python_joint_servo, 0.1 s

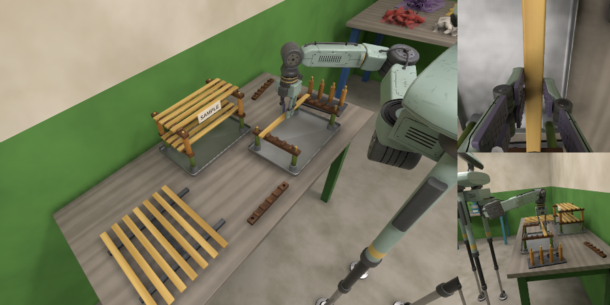R joints 65 97 -79 116 102 -97 -47, 651 -48 889, 0 0 -100, 99 15 0, 21. Torso joints 614. Base. Camera 99 607 1552, 58 -36 -73, -61 -78 -10
arm.servo_j([1.143, 1.700, -1.375, 2.031, 1.775, -1.686, -0.812])
arm.gripper.move(0.021)
torso.move(0.614)
base.move(0.000, 0.000, 0.000)

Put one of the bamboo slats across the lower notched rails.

arm.servo_j([1.137, 1.702, -1.379, 2.029, 1.773, -1.691, -0.818])
arm.gripper.move(0.036)
